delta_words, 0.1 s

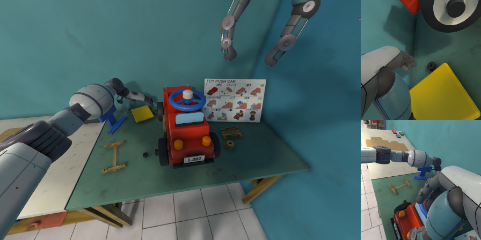R 135 54 259, -13 97 -21, -81 2 58, 53, tips 21 21 153, 34 95 155, 9 94 154. L -301 539 748, -8 98 20, -87 3 -50, 119, tips 21 31 141, 30 -147 143, 6 -147 143. Base. Head -9 41. Camera 1415, 0 66 75, 100 0 0

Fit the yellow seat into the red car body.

R right 0t500499500i500500500m500500500 L down 16 away 3t500501500m500500500 B500500500 E499500
